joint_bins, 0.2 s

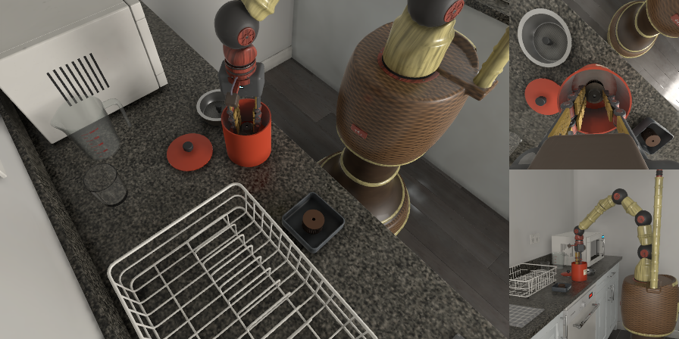R joints 14 9 30 94 0 47 128, 558 -127 1018, 0 0 -100, -63 78 0, 36. Torso joints 250. Base. Camera 888 324 1666, -33 -43 -84, -75 66 -4

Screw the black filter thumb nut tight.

128 129 128 127 130 129 77 70 128 128 128 128
